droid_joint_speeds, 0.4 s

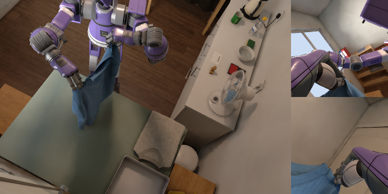R joints 114 7 -25 46 69 -73 -18, 622 -6 1505, 38 45 -81, 52 62 59, 0, tips 14 39 125, 22 48 125, 6 49 126, -12 47 122. L joints 108 27 -22 78 118 -99 -16, 378 86 1503, -1 -50 -86, 2 86 -50, 0, tips 16 -40 125, 21 -51 126, 5 -51 126, -13 -47 122. Torso joints 522. Base. Camera 1044 167 2426, -41 11 -91, -10 98 16

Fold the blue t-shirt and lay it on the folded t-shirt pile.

[0.00, 0.00, 0.00, 0.00, 0.00, 0.00, 0.00, 1.00, 0.000, 0.000, 0.000, 0.000, 0.000, 0.000, 0.000, 0.000, 0.000, 0.000, 0.000, 0.000, 0.00, -0.01, 0.00, 0.00, 0.00, 0.00, 0.00, 1.00, 0.000, 0.000, 0.000, 0.000, 0.000, 0.000, 0.000, 0.000, 0.000, 0.000, 0.000, 0.000, 0.000, 0.051, 0.119, 0.000]
